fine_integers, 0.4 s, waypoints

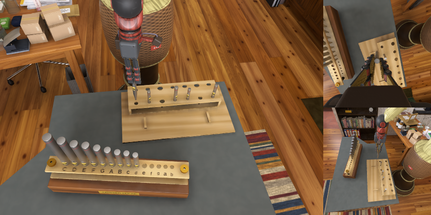R 484 -253 261, 0 0 -100, -79 62 0, 15. Camera 1012 -478 860, -49 32 -81, 52 85 2
48425,-25341,26089,-13698,28240,-43,1467

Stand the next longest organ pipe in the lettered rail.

60139,-30025,33944,-15535,27331,109,0
